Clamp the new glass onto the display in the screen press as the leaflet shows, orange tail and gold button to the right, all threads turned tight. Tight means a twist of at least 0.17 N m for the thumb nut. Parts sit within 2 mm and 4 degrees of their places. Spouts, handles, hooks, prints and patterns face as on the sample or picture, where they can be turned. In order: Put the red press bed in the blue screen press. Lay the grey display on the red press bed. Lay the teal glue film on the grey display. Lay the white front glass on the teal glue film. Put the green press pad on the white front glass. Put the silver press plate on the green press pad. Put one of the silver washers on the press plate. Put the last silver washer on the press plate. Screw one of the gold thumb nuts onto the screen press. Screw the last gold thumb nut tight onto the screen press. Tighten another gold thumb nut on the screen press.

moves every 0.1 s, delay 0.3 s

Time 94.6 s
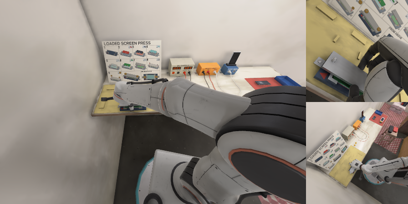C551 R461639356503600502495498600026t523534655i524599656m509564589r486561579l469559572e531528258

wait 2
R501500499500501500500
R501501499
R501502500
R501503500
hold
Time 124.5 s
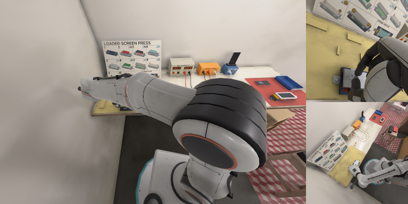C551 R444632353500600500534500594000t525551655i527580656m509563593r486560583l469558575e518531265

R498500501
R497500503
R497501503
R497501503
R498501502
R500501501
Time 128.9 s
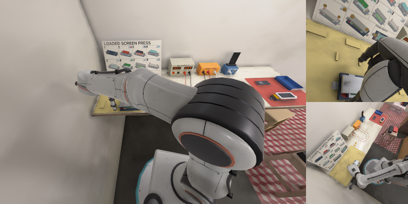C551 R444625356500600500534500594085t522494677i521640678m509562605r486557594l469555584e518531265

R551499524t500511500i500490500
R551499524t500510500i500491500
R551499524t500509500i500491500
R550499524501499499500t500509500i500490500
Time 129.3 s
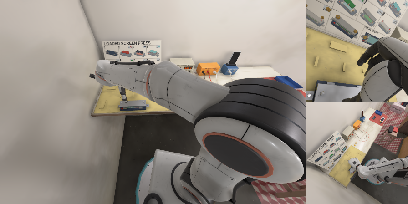C551 R458622364500600500533500594067t522506677i521628679m509562605r486557594l469555584e526529262

R550500525t500509500i500489500
R551499525t500509500i500488500
R550500524t500509500i500487500
R551499524501500499500t500509500i500493500
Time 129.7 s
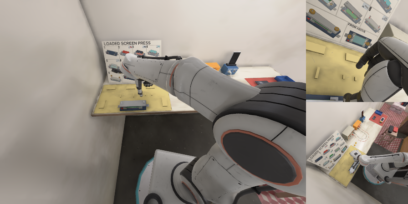C551 R482622376499600499532501595046t522520677i521614679m509562605r486557594l469555584e532528260

R551499524t500499499i500496499
R551499524t500508498i501488497m500500498r500500498l501500499
R551500525501499499500t500501500i500498500m499500500r499500500l501500501
R550500524t500503501r500500501
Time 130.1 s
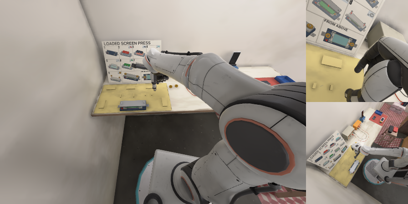C551 R504622386499600499531501595028t522531677i522600679m509562605r486557594l469555584e535528261

R550505524t500500501i500501500m500500501r500500501l500500501
R546510522t501510498i501490497m500500497r500501497l500501497
R534520516t500501500i499501500m500500501r499500500l500501500
R520526510501500500500m500500501r500500501l500500501
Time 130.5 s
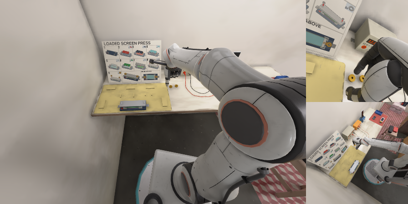C551 R526622397500600499530501595023t522534676i522596678m509562605r486557593l470555585e536529266

R509524504
R503518500501500499500
R500509499
R499502499
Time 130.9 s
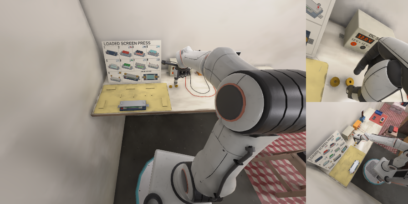C551 R541630405499600499530501595019t522538676i522595678m509561605r486557593l470556584e538531274

hold
hold
hold
hold
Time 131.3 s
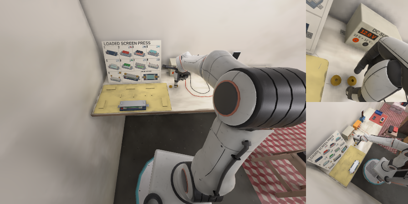C551 R542635405500600500530500595022t522536677i521597678m509562605r486557594l469555585e538531276

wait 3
R504501502
R507504504
R506507503
R502509501
R500509499
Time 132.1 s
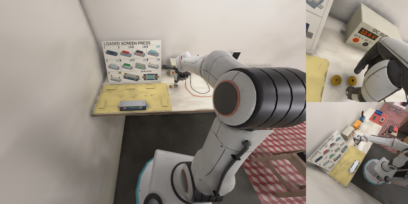C551 R542635406500600500530500595022t522536677i521597678m509562605r486557594l469555585e538532277

R500507499
R500503499
hold
hold
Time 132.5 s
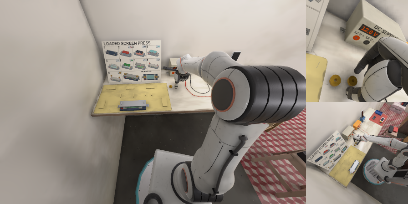C551 R544639407500600500530500595022t522536677i521597678m509562605r486557594l469555585e538532279

Rt500504500i500497500
Rt500506500i500495500
Ri500495500
Rt500505500i500495500
Rt500504500i500495500
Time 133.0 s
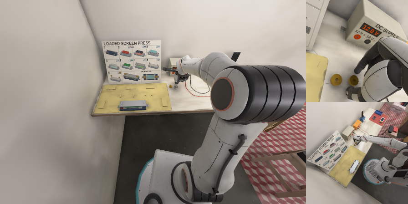C551 R544640407500600500530500595022t522536677i521597678m509562605r486557594l469555585e538532279

Rt499504500i500494500
Rt499504500i500494500
Rt500502499i500497499
R501500499t501506498i501495498m500500498r500500497l501500498
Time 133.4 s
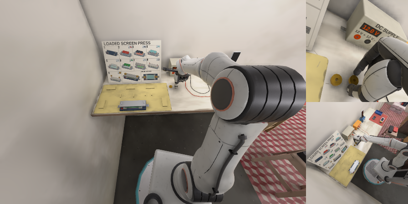C551 R544640407500600500530500595011t522543677i522590678m509561605r486557594l469555585e538532279

Rt501508497i501493497m500499495r500500496l501501496
Rt501508498r500500496
Ri501493498m500500495r500500496l501501496
Rm500500495r500500496l501501496
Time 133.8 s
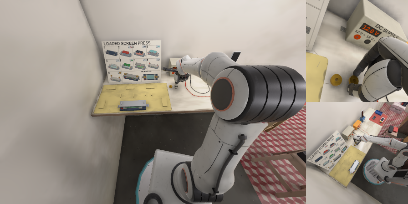C551 R544640407500600500530500595009t521544677i522588678m509562605r486557594l470555585e538533280

Rr500500496
Rm500500496r500501496l500501497
R500498499t501508498i501492498m500500496r500501496l500501497
R500495499t501509498m500500496r499501496l500501497
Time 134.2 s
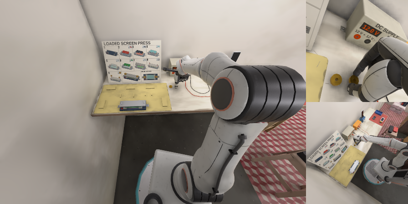C551 R544640407500600500530500595008t522545676i522588678m509562599r486557588l470557579e538533280

R500490499m500500496r499501496l500501497
R500481498m500501497l500501497
R499472497
R493463492m500502498r500502499
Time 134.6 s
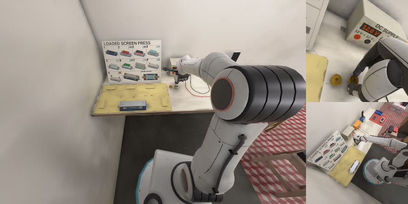C551 R544639407500600500530500595008t522545676i522587678m509561594r486558583l470558575e538532279

R485460485
R475469476500501500500
R466483469r499502499
R462493465499501500500
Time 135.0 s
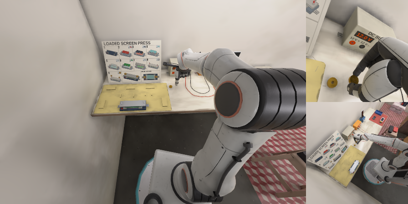C551 R542628405500600500530500595008t522545676i522588678m509563590r486559580l469559573e538531274

R461498464
R462500465
R461500464
R461500464499501501500
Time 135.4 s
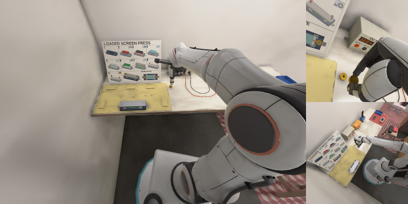C551 R529619393500600501531499595009t522545676i522588678m510564589r485561580l469559572e537528261

R460500464
R461500465
R461501465
R462502465498500501500
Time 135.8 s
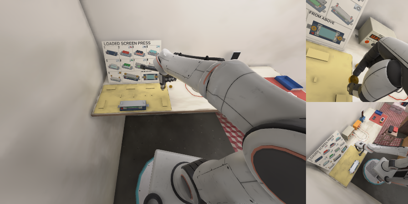C551 R512619378501600501532499595009t522545676i522588678m510564589r485561579l469559572e539527250

R464503467498501501500
R471507472
R478511479
R487513488
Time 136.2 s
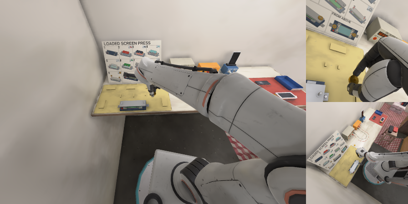C551 R495619363501600501533498594009t522545676i522588678m510564589r485561579l469559572e542528245

R495512495
R500508498
hold
R501499500
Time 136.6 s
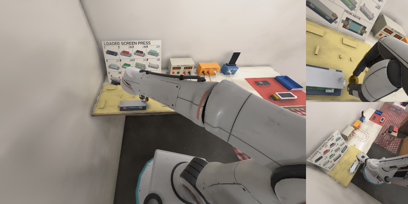C551 R485623354501600501534499594009t522545676i522588678m510564589r485561579l469559572e542528246

hold
hold
hold
hold
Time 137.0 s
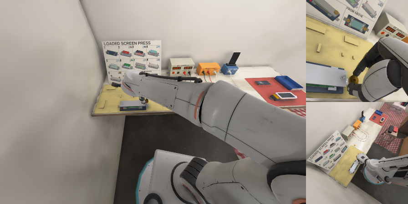C551 R484625354500600500534500594009t522545676i522588678m510564589r485561579l469559572e542528247

R501500500
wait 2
R501499500
hold
R498499502
R493500505
R490501506
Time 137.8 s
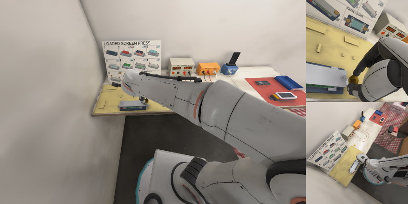C551 R484626354500600500533500594009t522545676i522588678m510564589r485561579l469559572e542528247

R491503506
R494502504
R499502502
hold
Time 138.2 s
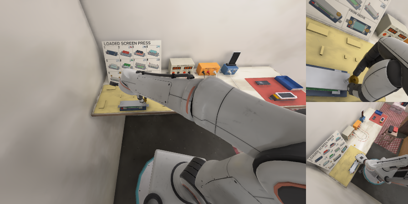C551 R481626356500600500533500594009t522545676i522588678m510564589r485561579l469559572e539527250

hold
hold
hold
R501500500
